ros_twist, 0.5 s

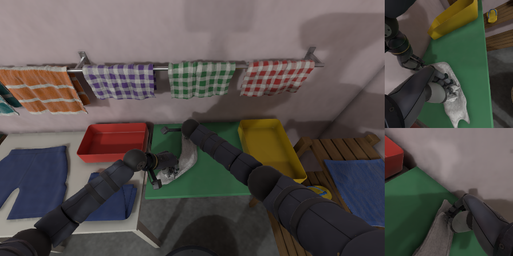R 642 24 843, 0 0 -100, 100 5 0, 0, tips 15 46 121, 17 58 125, 3 54 124, -12 51 122, -28 53 109. L 458 90 843, 0 0 -100, -60 80 0, 0, tips 15 -50 120, 26 -56 126, 4 -56 126, -12 -49 122, -28 -51 109. Base. Head 0 50. Camera 127 0 1534, 64 0 -77, 0 -100 0

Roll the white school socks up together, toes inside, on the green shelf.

right_twist: {linear: {x: 0.000, y: 0.001, z: -0.004}, angular: {x: 0.00, y: 0.00, z: 0.00}}
right_gripper: {position: 0.000}
right_thumb: {thumb_x: 0.000, thumb_y: 0.000, thumb_z: 0.000}
right_index: {index_x: 0.000, index_y: 0.000, index_z: 0.000}
right_middle: {middle_x: 0.000, middle_y: 0.000, middle_z: 0.000}
right_ring: {ring_x: 0.000, ring_y: 0.000, ring_z: 0.000}
right_little: {little_x: 0.000, little_y: 0.000, little_z: 0.000}
left_twist: {linear: {x: 0.000, y: 0.001, z: -0.003}, angular: {x: 0.00, y: 0.00, z: 0.00}}
left_gripper: {position: 0.000}
left_thumb: {thumb_x: 0.000, thumb_y: 0.000, thumb_z: 0.000}
left_index: {index_x: 0.000, index_y: 0.000, index_z: 0.000}
left_middle: {middle_x: 0.000, middle_y: 0.000, middle_z: 0.000}
left_ring: {ring_x: 0.000, ring_y: 0.000, ring_z: 0.000}
left_little: {little_x: 0.000, little_y: 0.000, little_z: 0.000}
cmd_vel: {linear: {x: 0.000, y: 0.000}, angular: {z: 0.000}}
head: {pan: 0.00, tilt: 0.00}
